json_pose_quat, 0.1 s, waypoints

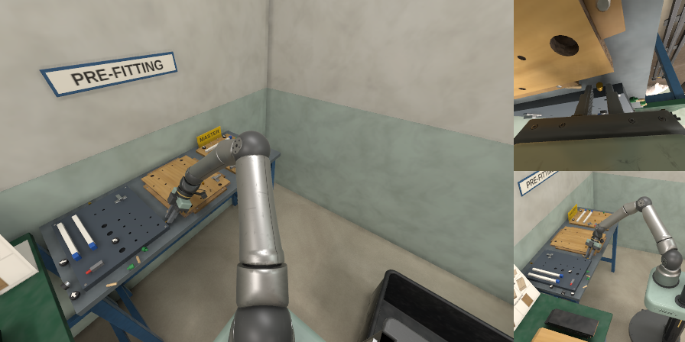R 594 -79 0, 20 63 -75, -95 30 0, 21. Base. Camera -13 84 673, 49 -60 -63, -78 -63 0
{"arm": {"position": [0.594, -0.079, 0.000], "rotation": [0.283, -0.554, 0.755, 0.208], "gripper": 0.021}, "base": [0.000, 0.000, 0.000]}

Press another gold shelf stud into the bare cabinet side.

{"arm": {"position": [0.595, -0.077, -0.004]}}
